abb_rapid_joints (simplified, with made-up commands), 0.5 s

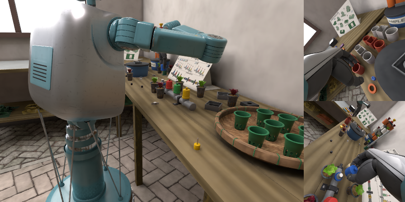R joints 87 54 -64 128 -106 72 -154, 472 -136 916, 0 0 -100, 69 73 0, 25, tips 15 28 124, 24 68 125, 6 68 125. L joints 108 48 -90 74 55 -86 79, 666 430 919, 0 0 -100, -59 -81 0, 48, tips 15 -15 124, 24 -78 125, 6 -79 125. Torso joints 185. Base. Camera -382 -730 1078, 74 58 -34, 62 -78 1
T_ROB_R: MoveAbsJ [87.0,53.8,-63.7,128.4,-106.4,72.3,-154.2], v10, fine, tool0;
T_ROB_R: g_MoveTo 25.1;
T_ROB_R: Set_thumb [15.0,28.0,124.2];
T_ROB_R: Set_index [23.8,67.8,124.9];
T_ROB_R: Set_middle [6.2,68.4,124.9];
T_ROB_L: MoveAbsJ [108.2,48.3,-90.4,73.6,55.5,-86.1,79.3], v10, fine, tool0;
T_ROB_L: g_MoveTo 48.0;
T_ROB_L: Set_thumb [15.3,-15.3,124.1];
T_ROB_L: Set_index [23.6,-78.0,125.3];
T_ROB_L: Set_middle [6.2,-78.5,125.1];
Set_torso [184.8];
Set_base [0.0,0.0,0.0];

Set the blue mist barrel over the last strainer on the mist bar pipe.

T_ROB_R: MoveAbsJ [85.5,53.6,-64.5,128.5,-108.0,71.1,-154.4], v30, fine, tool0;
T_ROB_R: g_MoveTo 10.5;
T_ROB_R: Set_thumb [15.6,41.0,120.9];
T_ROB_R: Set_index [22.8,61.0,123.3];
T_ROB_R: Set_middle [6.1,62.0,122.9];
T_ROB_L: g_MoveTo 47.9;
T_ROB_L: Set_thumb [15.1,-15.4,124.1];
T_ROB_L: Set_index [23.6,-78.1,125.2];
T_ROB_L: Set_middle [6.2,-78.4,125.1];
Set_base [0.0,-0.1,0.0];
